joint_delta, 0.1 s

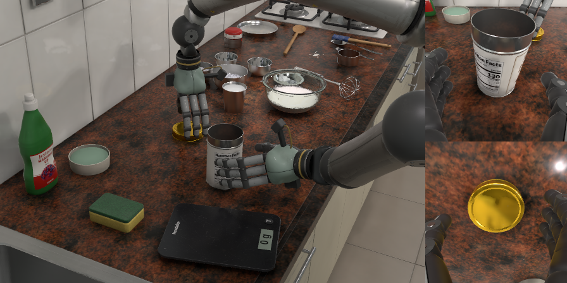R joints 110 19 121 74 58 28 85, 494 -622 952, 0 0 -100, 0 100 0, 115, tips 0 -67 145, 23 65 147, 0 65 147, -23 65 147. L joints 96 -17 -131 96 12 -50 -155, 455 -345 989, 51 -80 -32, -84 -54 -1, 116, tips 0 68 145, 23 -65 147, 0 -65 147, -23 -65 147. Torso joints 767. Camera 878 650 1657, -29 -82 -50, -95 32 2

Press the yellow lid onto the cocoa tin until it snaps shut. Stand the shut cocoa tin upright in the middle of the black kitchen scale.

R477505514492488482500484t500508500i500490500m500490500r500490500 L445471500399499546479482t500491500i500511500m500511500r500511500 T503
